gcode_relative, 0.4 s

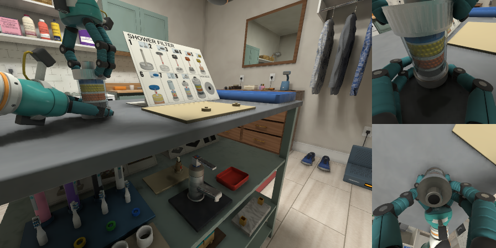R 592 -60 990, 1 0 -100, -76 -65 0, 58, tips 0 -38 146, 12 37 147, -12 37 147. L 583 -61 899, 62 -72 -30, -78 -62 -12, 60, tips 0 33 145, 12 -48 147, -12 -41 149. Base. Head -33 15. Camera 174 -51 957, 81 -53 -26, -55 -84 0

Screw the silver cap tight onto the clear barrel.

T1 G91 G1 X0.2 Y-0.1 Z0.1 A0.2 B0.4 C-15.6 S40.1
T1 M100 (thumb) 0.0 24.3 -6.8
T1 M100 (index) 0.0 -20.3 -3.9
T1 M100 (middle) 0.0 -19.8 -3.9
T2 G91 G1 X0.0 Y0.0 Z0.0 A0.0 B0.0 C0.0 S45.2
